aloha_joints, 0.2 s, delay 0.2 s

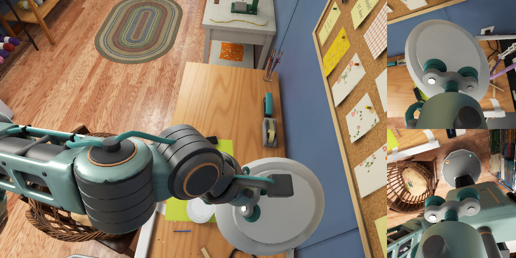R joints 161 -3 58 71 -68 -106 123, 312 61 643, 0 0 -100, 0 -100 0, 40. L joints 152 13 25 58 52 -44 108, 686 328 630, 62 11 -78, -32 -87 -38, 40. Torso joints 686. Camera 588 182 1030, -6 56 -83, 99 14 2
[2.650, 0.220, 0.439, 1.008, 0.907, -0.776, 1.888, 1.00, 2.810, -0.050, 1.004, 1.242, -1.182, -1.843, 2.153, 1.00, 0.686]

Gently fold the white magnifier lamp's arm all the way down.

[2.605, 0.204, 0.447, 0.998, 0.898, -0.810, 1.879, 1.00, 2.810, -0.050, 1.004, 1.242, -1.182, -1.843, 2.154, 1.00, 0.686]
